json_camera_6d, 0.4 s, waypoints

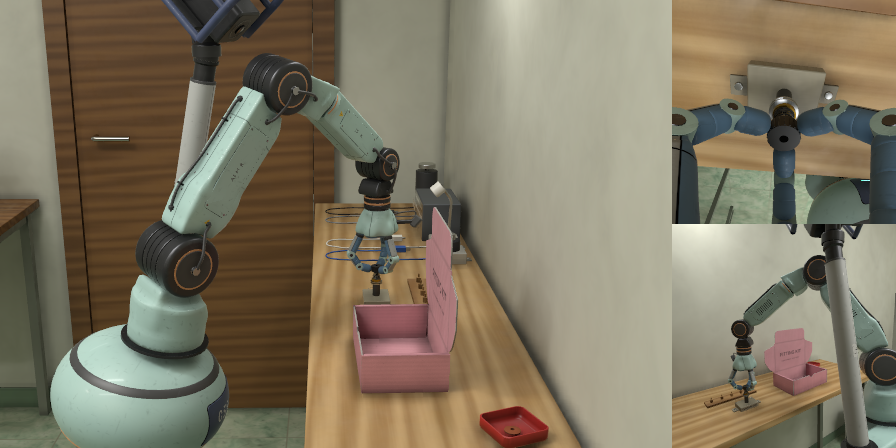R 92 108 1863, 1 96 27, -39 26 -88, 23, tips 0 -20 132, 17 10 132, -17 10 132. Base. Camera 681, 0 -96 -27
{"arm": {"position": [0.092, 0.108, 1.863], "rotation": [0.921, 0.101, -0.376, -0.390, 0.255, -0.885], "gripper": 0.023, "thumb": [0.000, -0.020, 0.132], "index": [0.017, 0.010, 0.132], "middle": [-0.017, 0.010, 0.132]}, "base": [0.000, 0.000, 0.000]}

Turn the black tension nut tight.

{"arm": {"position": [0.092, 0.107, 1.863], "rotation": [0.905, -0.123, 0.407, 0.425, 0.251, -0.870], "gripper": 0.028, "thumb": [0.000, -0.021, 0.132], "index": [0.019, 0.011, 0.132], "middle": [-0.019, 0.011, 0.132]}, "base": [0.000, 0.000, 0.000]}
